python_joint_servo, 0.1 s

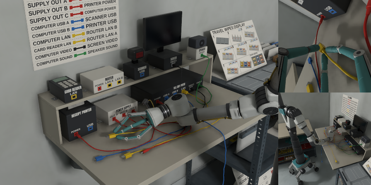R joints 6 32 -17 73 -62 35 -95, 640 -196 879, 70 64 -31, -23 -21 -95, 12, tips 0 -20 200, 8 4 200, -8 5 200. Torso joints 483. Base. Camera 107 860 1621, 35 -84 -42, -93 -38 -1
arm.servo_j([0.102, 0.558, -0.301, 1.270, -1.091, 0.612, -1.666])
arm.gripper.move(0.012)
arm.move_thumb(0.000, -0.020, 0.200)
arm.move_index(0.008, 0.004, 0.200)
arm.move_middle(-0.008, 0.005, 0.200)
torso.move(0.483)
base.move(0.000, 0.000, 0.000)

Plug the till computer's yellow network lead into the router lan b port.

arm.servo_j([0.102, 0.558, -0.302, 1.270, -1.090, 0.612, -1.665])
arm.gripper.move(0.008)
arm.move_thumb(0.000, -0.012, 0.199)
arm.move_index(0.008, 0.004, 0.199)
arm.move_middle(-0.007, 0.004, 0.200)
